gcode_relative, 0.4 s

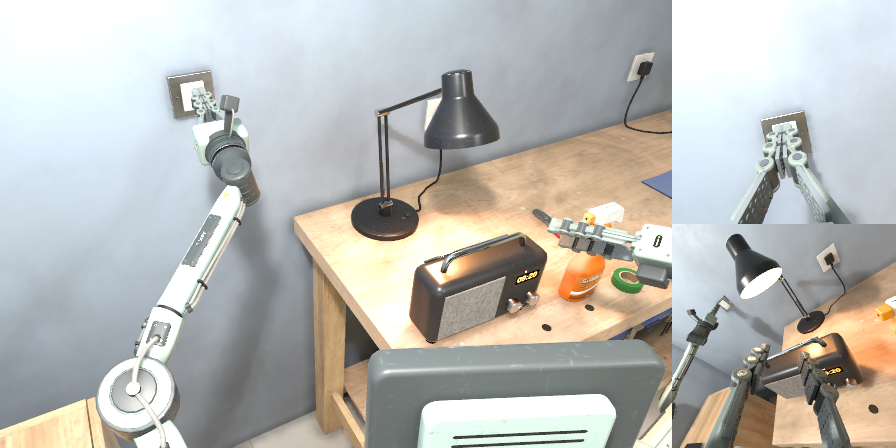R 374 -393 261, 91 29 -29, -3 -66 -75, 44. L 875 50 384, 98 -3 19, -3 -100 0, 0. Camera -31 239 767, 71 -37 -60, -46 -89 1

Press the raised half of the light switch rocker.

T1 G91 G1 X0.0 Y0.1 Z0.0
T2 G91 G1 X25.5 Y0.6 Z4.1
